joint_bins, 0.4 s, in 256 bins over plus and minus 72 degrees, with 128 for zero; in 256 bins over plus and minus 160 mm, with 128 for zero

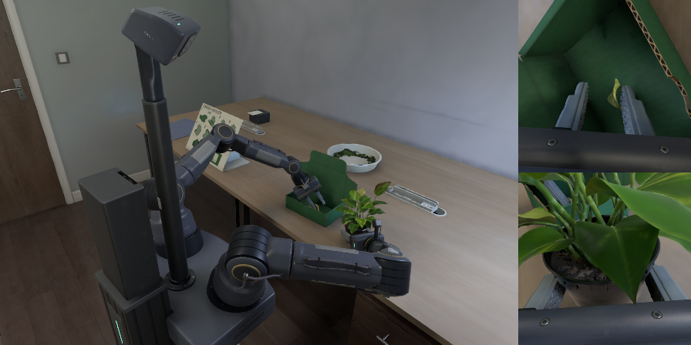R joints 52 78 46 73 22 40 58, 627 -194 37, 49 84 -25, 86 -51 0, 74. L joints 9 72 33 65 -47 32 78, 682 13 43, 36 -43 -83, -64 53 -56, 34. Torso joints 483. Base. Camera -381 -672 848, 63 62 -46, 70 -71 0

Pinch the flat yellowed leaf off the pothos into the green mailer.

128 128 128 128 128 128 128 162 129 122 130 134 130 126 129 79 128 128 128 128
